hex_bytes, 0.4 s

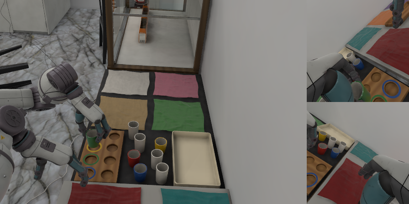R -250 739 611, 0 100 0, 100 0 -3, 119, tips 21 -14 152, 30 130 154, 6 130 155. L -195 782 852, 1 100 0, -93 1 37, 41, tips 21 -25 153, 30 -86 155, 6 -87 155. Base. Camera 927, 3 58 81, 100 -5 0

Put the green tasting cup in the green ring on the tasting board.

80080080080080080000080080080080080080080080080088785BAAB8068047F7C8D817801801800800800800800800800800800
